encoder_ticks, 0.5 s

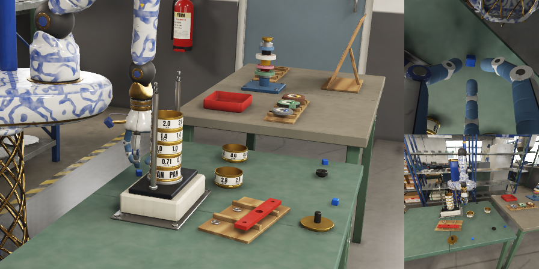R joints 43 45 -1 138 -8 -3 -99, 264 -195 785, -1 0 -100, 45 89 0, 31, tips 0 -24 147, 20 11 147, -20 12 146. Torso joints 591. Base. Camera -175 -1935 1384, 32 90 -28, 95 -32 4
2537,2564,2041,3616,1954,2017,927,31,0,-24,147,20,11,147,-20,12,146,591,0,0,2048

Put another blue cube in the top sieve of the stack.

2540,2588,2040,3607,1975,2001,950,19,0,-16,147,14,8,147,-16,9,146,591,0,0,2048
